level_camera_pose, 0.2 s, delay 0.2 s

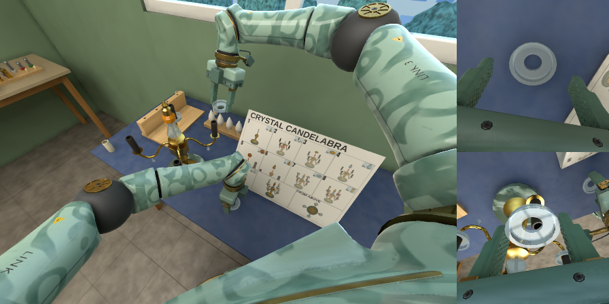R -25 331 475, -16 97 -18, 74 0 -67, 58. L 18 589 256, 1 100 0, 44 0 90, 87. Base. Head -22 51. Camera 632, 0 77 63, 100 0 0
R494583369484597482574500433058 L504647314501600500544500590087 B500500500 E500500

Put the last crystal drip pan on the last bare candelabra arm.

R493588368484597481576500435048 L505647314
